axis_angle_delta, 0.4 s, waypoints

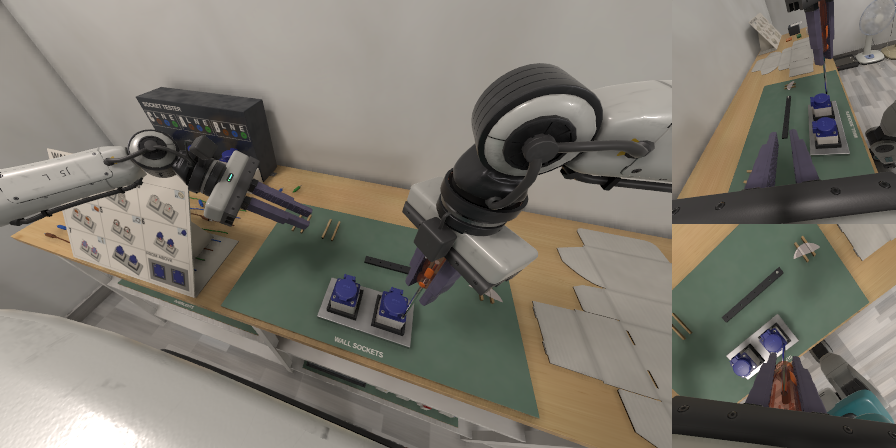R 344 -52 218, 1 1 -100, -73 -68 -1, 25. L 430 188 216, 26 -79 -55, -96 -19 -19, 20. Base. Camera 144 25 545, 64 21 -74, 31 -95 0

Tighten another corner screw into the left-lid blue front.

right position: 0.2 0.1 0.1; rotation: -0.03 0.09 1.00 6.2; gripper: 0.0
left position: 0.1 0.0 0.0
base: 0.0 0.0 0.0
